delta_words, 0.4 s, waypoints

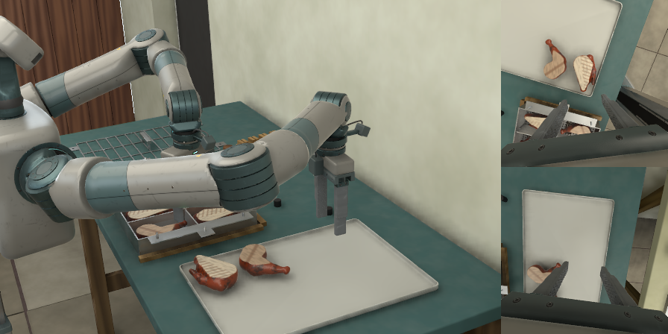R 139 731 1344, 0 100 0, 36 0 -93, 78. L -177 749 1467, -1 100 1, -65 0 -76, 83. Base. Camera 929, -2 40 91, 100 5 0

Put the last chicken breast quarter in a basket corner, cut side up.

R away 1 tipaway 0 L right 15 down 93 near 29 cw 4 tipright 1 B500500500
